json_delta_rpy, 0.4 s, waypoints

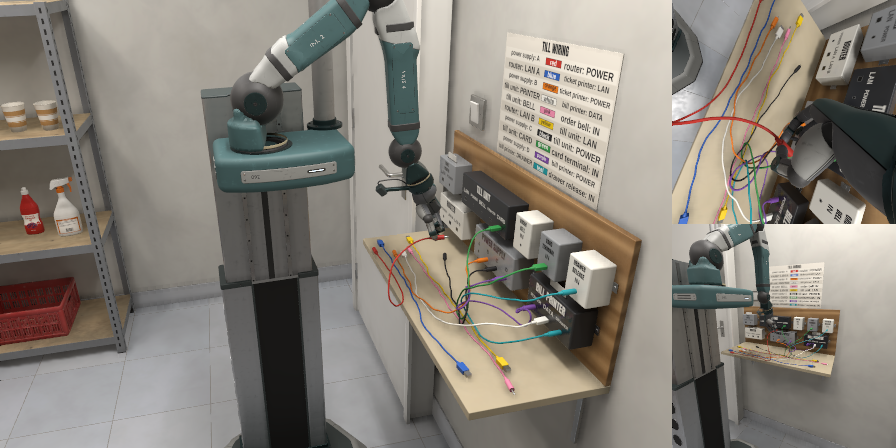R 160 395 1062, 61 11 -78, -69 55 -47, 0, tips 17 35 106, 20 56 108, 6 45 63. Base. Camera 1279 -109 1664, -89 20 -41, 23 97 -3

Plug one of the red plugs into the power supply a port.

{"arm": {"position": {"x": -68.1, "y": 38.0, "z": -18.9}, "rotation": {"roll": -4.5, "pitch": -1.8, "yaw": 16.5}, "thumb": {"thumb_x": 1.3, "thumb_y": 7.3, "thumb_z": -3.1}, "index": {"index_x": 0.8, "index_y": -9.1, "index_z": -5.6}, "middle": {"middle_x": 0.0, "middle_y": -0.1, "middle_z": 0.3}}, "base": {"forward": -0.1, "left": 0.0, "turn_left": 0.0}}
